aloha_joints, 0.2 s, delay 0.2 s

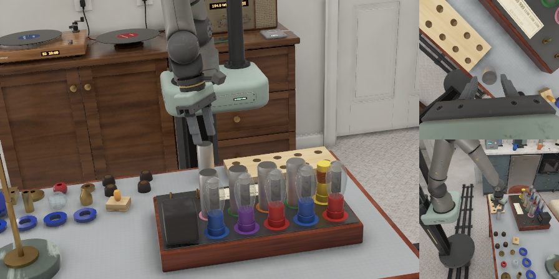R joints 27 24 20 126 1 25 -61, 459 -39 124, 11 13 -98, 77 -64 0, 52. Torso joints 509. Base. Camera 1767 -186 675, -91 11 -39, 15 99 -7
[0.479, 0.425, 0.350, 2.205, 0.025, 0.443, -1.061, 0.47, 0.509, 0.000, 0.000, 0.000]

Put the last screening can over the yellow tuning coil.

[0.455, 0.498, 0.324, 2.210, 0.001, 0.365, -1.050, 0.47, 0.509, 0.000, 0.000, 0.000]
